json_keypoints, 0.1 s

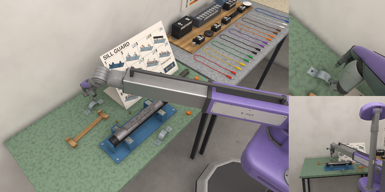R 850 385 82, 0 -1 -100, 100 0 0, 17, tips 15 23 122, 15 73 123, 6 37 87, -8 31 78, -18 32 71. Base. Camera 148 755 929, 45 -48 -75, -75 -66 -2
{"arm": {"points": [849.8, 385.8, 201.9, 831.5, 385.0, 81.9, 868.4, 385.1, 82.0], "thumb": [15.0, 22.7, 122.0], "index": [15.0, 72.5, 122.8], "middle": [6.0, 36.5, 87.1], "ring": [-8.2, 31.0, 78.2], "little": [-18.0, 31.8, 70.6]}, "base": [0.0, 0.0, 0.000]}

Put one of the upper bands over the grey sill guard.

{"arm": {"points": [850.0, 384.1, 185.0, 831.0, 384.1, 65.1, 868.1, 384.2, 64.9], "thumb": [15.1, 22.3, 122.1], "index": [14.6, 73.3, 123.0], "middle": [5.9, 36.7, 87.4], "ring": [-8.3, 30.8, 77.7], "little": [-17.4, 32.1, 71.1]}}
